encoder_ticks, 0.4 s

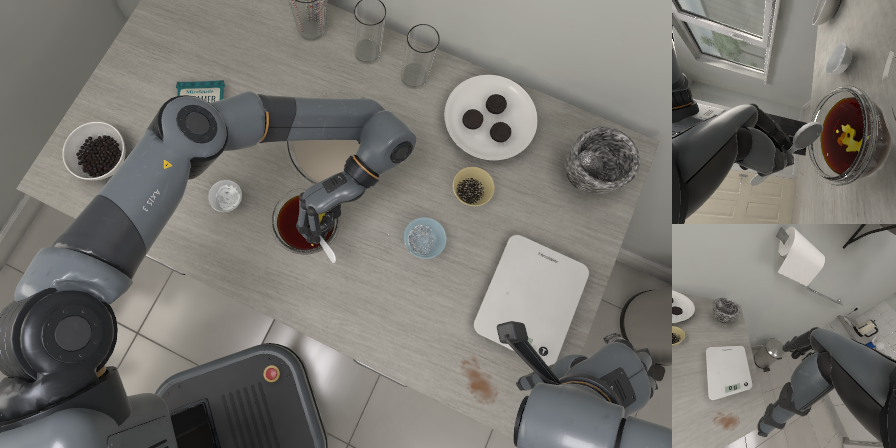R joints 92 45 -67 84 -113 80 -121, 618 4 406, 0 0 -100, 100 0 0, 96, tips 17 -13 122, 29 106 123, 6 107 125, -18 107 121. L joints 46 61 -78 55 -60 115 -17, 389 327 112, -31 -56 -77, 95 -12 -30, 0, tips 17 -40 124, 24 -55 125, 6 -53 123, -14 -43 57. Torso joints 717. Camera 364 109 1053, 6 23 -97, 95 -32 -1
3089,2561,1290,3006,760,2959,673,96,17,-13,122,29,106,123,6,107,125,-18,107,121,2574,2741,1163,2668,1366,3356,1858,0,17,-40,124,24,-55,125,6,-53,123,-14,-43,57,717

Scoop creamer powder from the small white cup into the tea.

3089,2561,1290,3006,760,2960,673,96,17,-13,122,29,106,124,6,107,125,-18,107,121,2573,2741,1163,2669,1365,3355,1857,0,19,-52,119,24,-49,122,6,-47,120,-13,-42,57,717
